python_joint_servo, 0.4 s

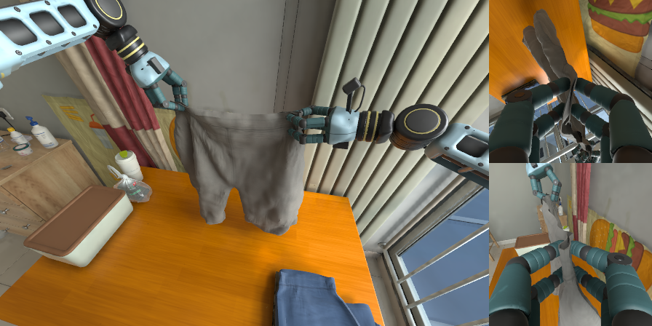R joints 94 58 -84 105 141 -28 43, 545 -48 540, 36 91 -20, 93 -37 -1, 0, tips 19 -10 129, 19 4 127, -19 7 128, -19 -8 128. L joints 134 38 -129 59 143 -82 168, 595 258 547, 22 -40 -89, 87 -34 37, 0, tips 18 9 129, 19 -7 128, -19 -9 130, -19 7 129. Torso joints 789. Base. Head 8 40. Camera 139 12 748, 76 11 -64, 14 -99 0
right.servo_j([1.641, 1.009, -1.473, 1.837, 2.455, -0.497, 0.757])
right.gripper.move(0.000)
right.move_thumb(0.019, -0.010, 0.129)
right.move_index(0.019, 0.004, 0.127)
right.move_middle(-0.019, 0.007, 0.128)
right.move_ring(-0.019, -0.008, 0.128)
left.servo_j([2.346, 0.655, -2.259, 1.030, 2.501, -1.428, 2.934])
left.gripper.move(0.000)
left.move_thumb(0.018, 0.009, 0.129)
left.move_index(0.019, -0.007, 0.128)
left.move_middle(-0.019, -0.009, 0.130)
left.move_ring(-0.019, 0.007, 0.129)
torso.move(0.789)
base.move(0.000, 0.000, 0.000)
head.move(0.138, 0.698)

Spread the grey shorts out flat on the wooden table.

right.servo_j([1.707, 1.043, -1.548, 1.901, 2.372, -0.404, 0.869])
right.move_thumb(0.019, 0.008, 0.119)
right.move_index(0.019, -0.018, 0.113)
right.move_middle(-0.019, -0.018, 0.112)
right.move_ring(-0.019, 0.019, 0.111)
left.servo_j([2.286, 0.815, -2.083, 1.142, 2.390, -1.365, 2.786])
left.move_thumb(0.019, -0.008, 0.120)
left.move_index(0.019, 0.019, 0.112)
left.move_middle(-0.019, 0.019, 0.112)
left.move_ring(-0.019, -0.019, 0.112)
